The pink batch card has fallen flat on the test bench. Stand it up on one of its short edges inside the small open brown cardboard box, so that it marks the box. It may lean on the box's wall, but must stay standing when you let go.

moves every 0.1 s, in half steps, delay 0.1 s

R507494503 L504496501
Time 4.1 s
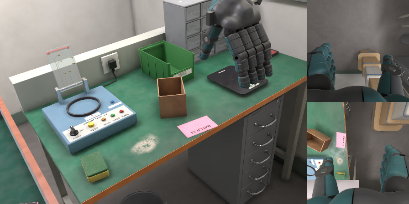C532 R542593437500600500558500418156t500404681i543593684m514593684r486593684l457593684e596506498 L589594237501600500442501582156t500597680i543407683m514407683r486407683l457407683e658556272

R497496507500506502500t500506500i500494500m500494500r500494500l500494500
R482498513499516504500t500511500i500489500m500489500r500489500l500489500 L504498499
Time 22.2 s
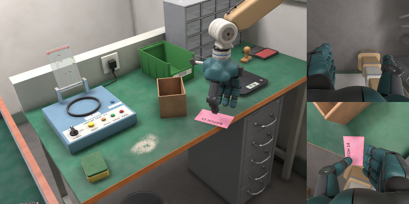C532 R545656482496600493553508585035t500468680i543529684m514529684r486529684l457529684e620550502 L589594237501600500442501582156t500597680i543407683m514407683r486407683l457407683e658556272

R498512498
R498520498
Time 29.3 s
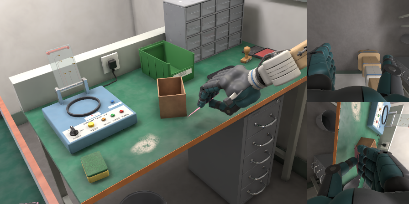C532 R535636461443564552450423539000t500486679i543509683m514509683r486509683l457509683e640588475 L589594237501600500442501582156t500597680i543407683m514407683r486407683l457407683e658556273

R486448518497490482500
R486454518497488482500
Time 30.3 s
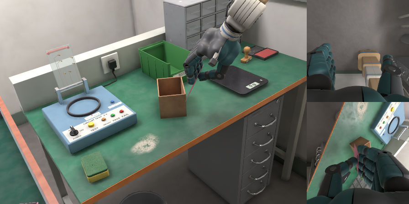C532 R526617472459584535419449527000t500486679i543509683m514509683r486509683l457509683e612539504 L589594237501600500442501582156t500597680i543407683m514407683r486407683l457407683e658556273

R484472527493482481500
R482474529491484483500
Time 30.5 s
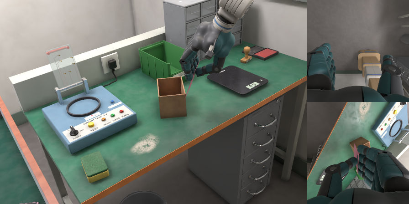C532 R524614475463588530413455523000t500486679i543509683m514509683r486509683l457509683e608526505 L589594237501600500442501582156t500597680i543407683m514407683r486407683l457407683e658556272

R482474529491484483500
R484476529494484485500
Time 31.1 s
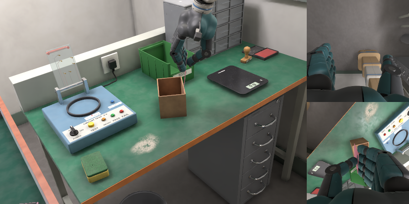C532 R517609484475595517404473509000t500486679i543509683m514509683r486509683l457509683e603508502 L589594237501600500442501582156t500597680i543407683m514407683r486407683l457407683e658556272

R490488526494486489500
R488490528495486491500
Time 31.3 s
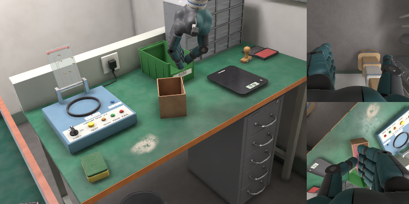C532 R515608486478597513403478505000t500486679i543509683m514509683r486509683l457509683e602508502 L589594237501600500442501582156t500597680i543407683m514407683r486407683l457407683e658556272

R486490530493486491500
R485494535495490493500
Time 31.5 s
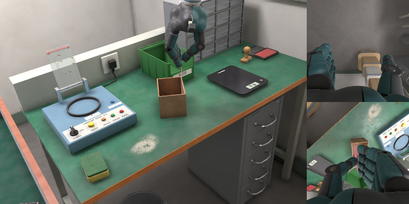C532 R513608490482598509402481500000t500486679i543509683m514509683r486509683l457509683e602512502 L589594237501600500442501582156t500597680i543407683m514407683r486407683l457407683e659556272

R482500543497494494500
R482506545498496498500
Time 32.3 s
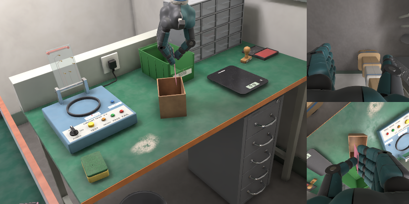C532 R508611500485599506401486496000t500486679i543509683m514509683r486509683l457509683e599525499 L589594237501600500442501582156t500597680i543407683m514407683r486407683l457407683e659556272

hold
hold
R506494501
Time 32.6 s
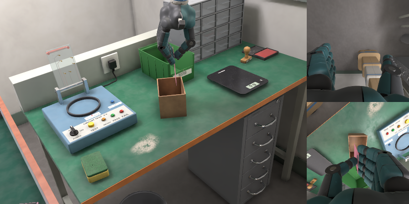C532 R507611500485599506401486496000t500486679i543509683m514509683r486509683l457509683e599525499 L589594237501600500442501582156t500597680i543407683m514407683r486407683l457407683e659556272

hold
R506492501
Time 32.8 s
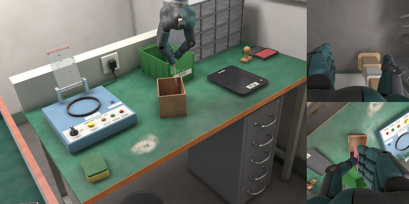C532 R508611500485599506401486496000t500486679i543509683m514509683r486509683l457509683e599525499 L589594237501600500442501582156t500597680i543407683m514407683r486407683l457407683e659556272

hold
hold
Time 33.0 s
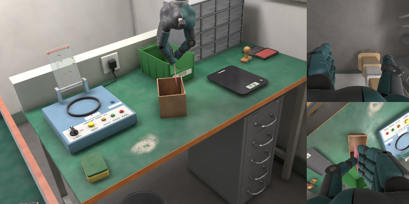C532 R508610500485599506401485496000t500486679i543509683m514509683r486509683l457509683e599525499 L589594237501600500442501582156t500597680i543407683m514407683r486407683l457407683e659556272

R510512501499500504500
R514532502497498508500
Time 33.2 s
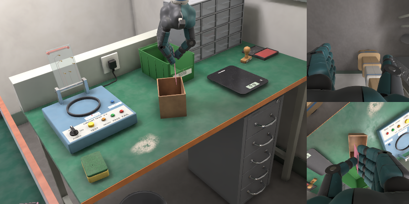C532 R508611500485599506401485496000t500486679i543509683m514509683r486509683l457509683e599525499 L589594237501600500442501582156t500597680i543407683m514407683r486407683l457407683e659556272

R523546505494498513500
R525554508492498517500
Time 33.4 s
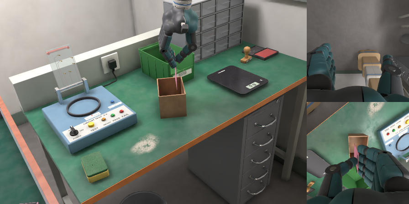C532 R509616501481598505402481495000t500486679i543509683m514509683r486509683l457509683e601526501 L589594237501600500442501582156t500597680i543407683m514407683r486407683l457407683e659556272

R528560510491496520500
R525560508491496520500
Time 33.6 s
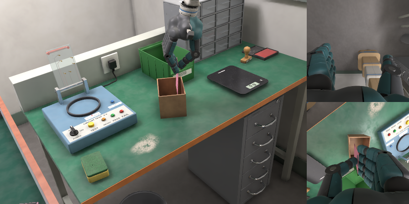C532 R511623502475597501403475495000t500486679i543509683m514509683r486509683l457509683e605526503 L589594237501600500442501582156t500597680i543407683m514407683r486407683l457407683e659556272

R521554507494498515500
R515544504497498508500
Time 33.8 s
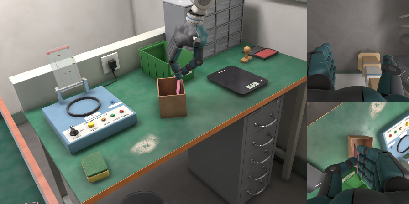C532 R513628502470595498405470494000t500486679i543509683m514509683r486509683l457509683e609529505 L589594237501600500442501582156t500597680i543407683m514407683r486407683l457407683e659556272

R508534501499500504500t500508497m500495498r500495498
R504524499
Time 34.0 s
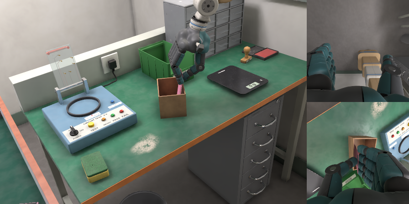C532 R514635503466594497406466494000t500486679i543509683m514509683r486509683l457509683e612534505 L589594237501600500442501582156t500597680i543407683m514407683r486407683l457407683e658556272

R504516499
R504510499
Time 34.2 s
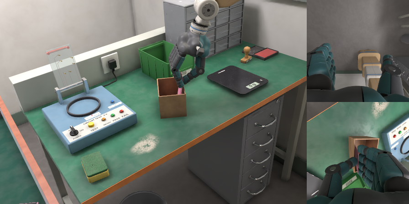C532 R514638503466594497406466494000t500486679i543509683m514509683r486509683l457509683e612537504 L589594237501600500443501582156t500597680i543407683m514407683r486407683l457407683e658556272

R504502499
hold
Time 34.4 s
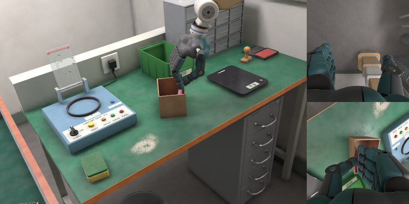C532 R514639503466594497406466494000t500486679i543509683m514509683r486509683l457509683e612539503 L589594237501600500443501582156t500597680i543407683m514407683r486407683l457407683e658556272

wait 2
Rt500504499i500498499m500498499r500498499l500498499
Rt500499500i500501500m500501500r500501500l500501500
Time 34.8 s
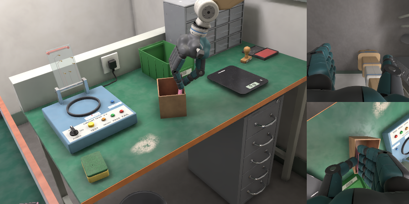C532 R514639503466594497406466494000t500486679i543509683m514509683r486509683l457509683e612539503 L589594237501600500442501582156t500597680i543407683m514407683r486407683l457407683e658556272

hold
Rt500498500i500502500m500502500r500502500l500502500
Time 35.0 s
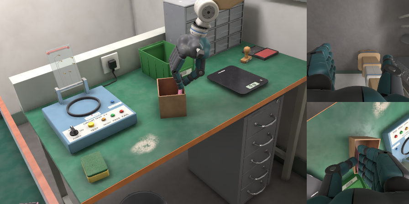C532 R514639503466594497406466494000t500485679i543509683m514509683r486509683l457509683e612539503 L589594237501600500442501582156t500597680i543407683m514407683r486407683l457407683e658556272

Rt500498500i500502500m500502500r500502500l500502500
Rt500497500i500503500m500503500r500503500l500503500
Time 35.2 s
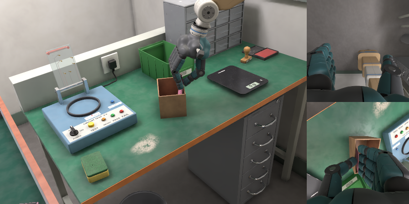C532 R514639503466594497406466494000t500484680i543510683m514510683r486510683l457510683e612540503 L589594237501600500442501582156t500597680i543407683m514407683r486407683l457407683e658556272

Rt500495500i500506500m500506500r500506500l500506500
Ri500506500m500506500r500506500l500506500
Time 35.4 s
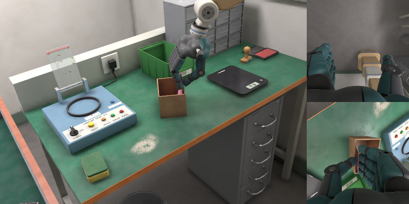C532 R514639503466594497406466495004t500483680i543512683m514512683r486512683l457512683e612540503 L589594237501600500442501582156t500597680i543407683m514407683r486407683l457407683e658556272

Rt500497500
R504496499t500499501
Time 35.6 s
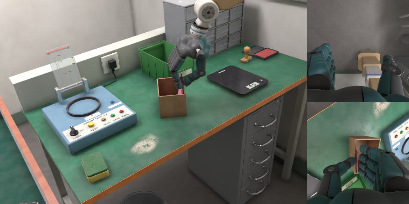C532 R514639503466594497406466494011t500480680i543516683m514516683r486516683l457516683e612539503 L589594237501600500442501582156t500597680i543407683m514407683r486407683l457407683e658556272

R504486499t500495501i500506500m500506500r500506500l500506500
R508470497t500489500i500511500m500511500r500511500l500511500
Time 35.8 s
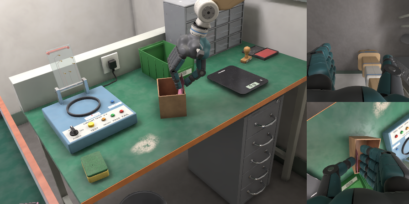C532 R514639503466594497406466495013t500479680i543518683m514518683r486518683l457518683e612539503 L589594237501600500442501582156t500597680i543407683m514407683r486407683l457407683e658556272

R511452490t500484500i500515500m500515500r500515500l500515500
R513440480t500481500i500517500m500517500r500517500l500517500
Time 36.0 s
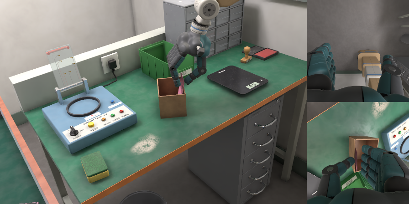C532 R515636502466594497406466495024t500474680i543524684m514524684r486524684l457524684e612536504 L589594237501600500442501582156t500597680i543407683m514407683r486407683l457407683e658556272

R513436464t500482500i500516500m500516500r500516500l500516500
R512440446
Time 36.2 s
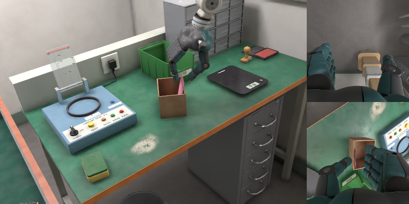C532 R516629499465594497406465495044t500464680i543535684m514535684r486535684l457535684e612528506 L589594237501600500442501582156t500597680i543407683m514407683r486407683l457407683e658556272

R513452435
R511464436t500496500i500502500m500502500r500502500l500502500
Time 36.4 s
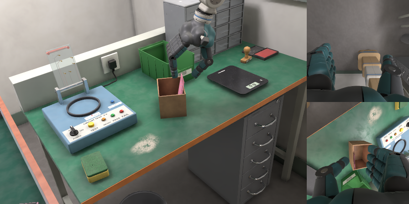C532 R517624493465594497406465494059t500457680i543541684m514541684r486541684l457541684e611519507 L589594237501600500442501582156t500597680i543407683m514407683r486407683l457407683e658556272

R510474444
R507482454
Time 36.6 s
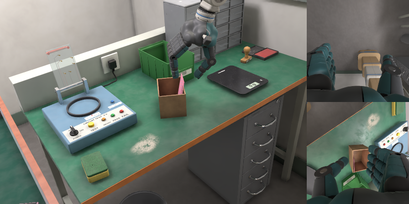C532 R517621486465594497406465494061t500455680i543542684m514542684r486542684l457542684e609513506 L589594237501600500442501582156t500597680i543407683m514407683r486407683l457407683e658556272

R506488471
R506490487
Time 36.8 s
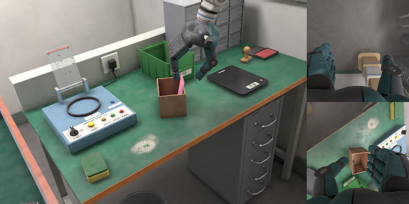C532 R518620481466594497406466495062t500455680i543542684m514542684r486542684l457542684e608512505 L589594237501600500442501582156t500597680i543407683m514407683r486407683l457407683e658556272

hold
hold
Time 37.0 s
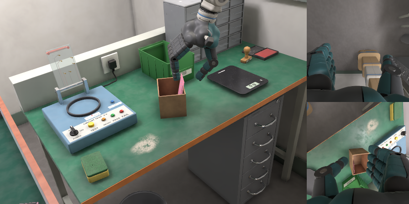C532 R518620480466594497406466495062t500455680i543542684m514542684r486542684l457542684e607512505 L589594237501600500442501582156t500597680i543407683m514407683r486407683l457407683e658556272

hold
hold
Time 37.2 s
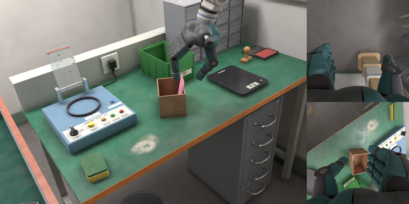C532 R518620480466594497406466494062t500455680i543542684m514542684r486542684l457542684e607511505 L589594237501600500442501582156t500597680i543407683m514407683r486407683l457407683e658556272

hold
hold
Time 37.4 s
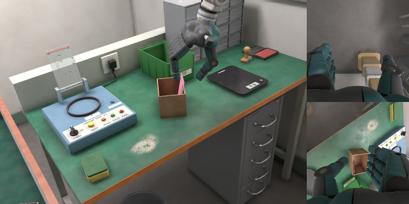C532 R518620480466594497406466494062t500455680i543542684m514542684r486542684l457542684e607511505 L589594237501600500442501582156t500597680i543407683m514407683r486407683l457407683e658556272

hold
hold
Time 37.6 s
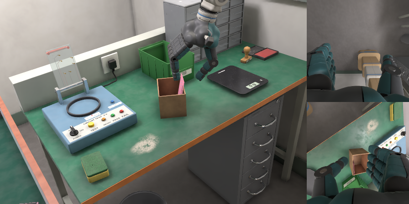C532 R518620480466594497406466494062t500455680i543542684m514542684r486542684l457542684e607511505 L589594237501600500442501582156t500597680i543407683m514407683r486407683l457407683e658556272

hold
hold
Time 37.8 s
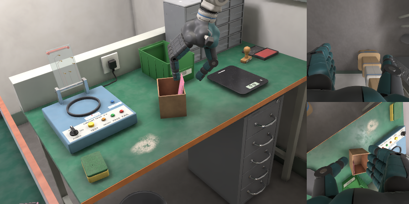C532 R518620480466594497406466494062t500455680i543542684m514542684r486542684l457542684e607511505 L589594237501600500442501582156t500597680i543407683m514407683r486407683l457407683e658556272

done
